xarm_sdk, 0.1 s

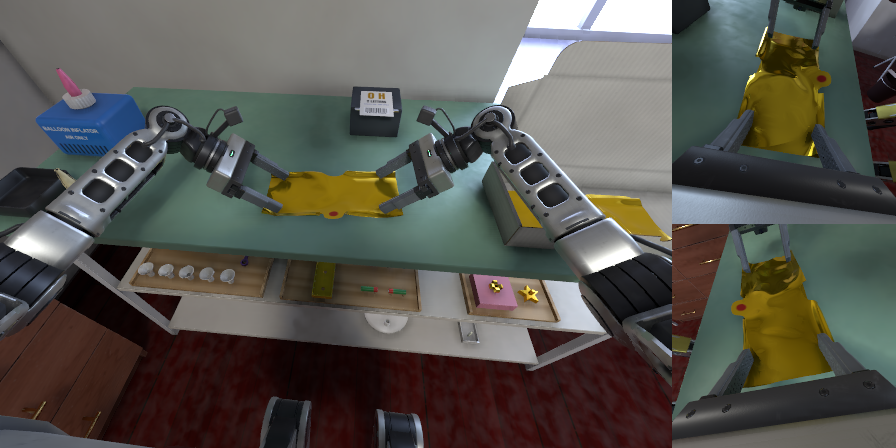R 535 -47 17, -6 77 -64, 100 8 0, 91. L 511 164 16, 6 -79 -62, -100 -7 0, 82. Base. Camera 116 8 404, 63 7 -77, 10 -99 0
right.set_servo_cartesian([534.5, -46.6, 16.8, 179.8, -50.3, 94.5])
right.set_gripper_position(700)
left.set_servo_cartesian([510.7, 164.4, 16.5, -179.8, -51.9, -85.9])
left.set_gripper_position(632)
base.move(0.0, 0.0, 0.0)

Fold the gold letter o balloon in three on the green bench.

right.set_servo_cartesian([518.4, -47.2, 15.9, 179.7, -49.8, 94.0])
left.set_servo_cartesian([496.7, 164.0, 14.5, -179.9, -51.8, -85.9])
